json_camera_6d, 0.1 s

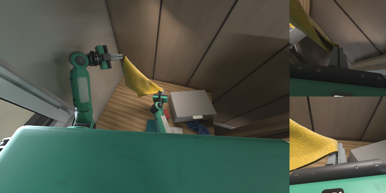R 155 -44 820, 35 -60 72, 92 8 -39, 3. L -141 -229 557, 75 -31 58, -12 -94 -33, 2. Base. Head 3 58. Camera 1703, 0 -53 -85
{"right": {"position": [0.155, -0.044, 0.820], "rotation": [-0.181, -0.795, -0.579, 0.917, 0.076, -0.391], "gripper": 0.003}, "left": {"position": [-0.141, -0.229, 0.557], "rotation": [-0.647, -0.177, 0.742, -0.124, -0.935, -0.331], "gripper": 0.002}, "base": [0.000, 0.000, 0.000], "head": [0.052, 1.012]}

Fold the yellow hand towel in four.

{"right": {"position": [0.175, -0.046, 0.798], "rotation": [-0.215, -0.813, -0.541, 0.898, 0.053, -0.436], "gripper": 0.001}, "left": {"position": [-0.158, -0.214, 0.577], "rotation": [-0.665, -0.186, 0.723, -0.110, -0.933, -0.342], "gripper": 0.000}, "base": [0.000, 0.000, 0.000], "head": [0.050, 1.011]}
